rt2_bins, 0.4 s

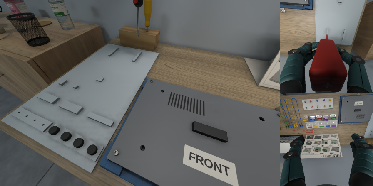R 399 -387 484, 0 0 -100, 0 100 0, 126, tips 0 -75 146, 12 74 147, -12 74 147. L 561 186 230, -2 2 -100, 0 100 2, 35, tips 0 27 145, 12 -25 146, -12 -25 145. Base. Head 22 49. Camera 180 30 237, 61 24 -75, 37 -93 0

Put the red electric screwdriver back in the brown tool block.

0 128 128 128 128 128 128 0 128 128 128 128 128 128 128 128 128 128 128 128 128 128 128 215 128 128 128 128 128 128 128 128 128 165 152 128 128 128
